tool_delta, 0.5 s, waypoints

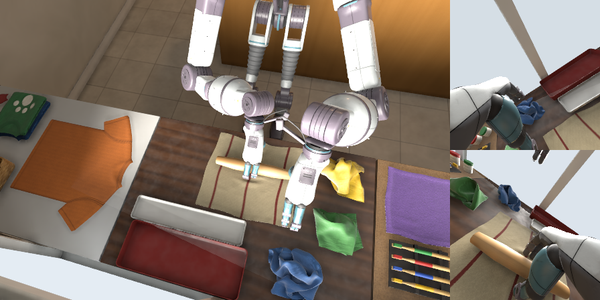R 47 989 434, 0 100 0, -27 0 -96, 71, tips 21 13 153, 30 103 154, 6 105 155. L 139 777 232, 0 100 0, 26 0 97, 119, tips 22 14 152, 30 -130 154, 6 -130 154. Base. Camera 1812, -6 89 45, 100 7 0

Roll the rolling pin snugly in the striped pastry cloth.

R500500464500500500501t500499500i500501500m500499500 L500500500500500500500 B500501500
